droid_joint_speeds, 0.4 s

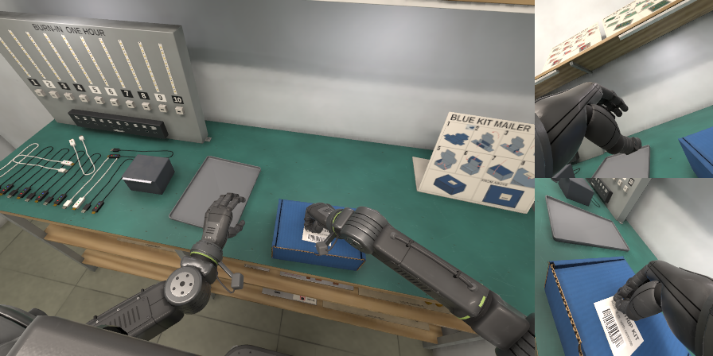R joints 33 36 -62 111 29 -54 33, 458 -30 894, 2 14 -99, 81 57 10, 0, tips 12 36 102, 18 43 106, 3 42 105, -11 42 102, -23 44 92. L joints -20 38 -32 131 112 40 -77, 415 142 984, 77 -26 -58, -63 -17 -76, 44, tips 12 -11 104, 17 -67 105, 3 -68 105, -10 -68 102, -23 -70 92. Torso joints 812. Base. Head 12 50. Camera 128 17 1478, 63 13 -77, 21 -98 0

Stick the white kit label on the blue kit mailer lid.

[0.06, 0.03, 0.04, 0.11, 0.08, -0.12, 0.01, 1.00, 0.000, 0.000, 0.000, 0.000, 0.000, 0.000, 0.000, 0.000, 0.000, 0.000, 0.000, 0.000, 0.000, 0.000, 0.000, 0.00, 0.00, 0.00, 0.00, 0.00, 0.00, 0.00, 0.45, 0.000, 0.000, 0.000, 0.000, 0.000, 0.000, 0.000, 0.000, 0.000, 0.000, 0.000, 0.000, 0.000, 0.000, 0.000, 0.000, 0.000, 0.000, 0.000, 0.00, 0.00]
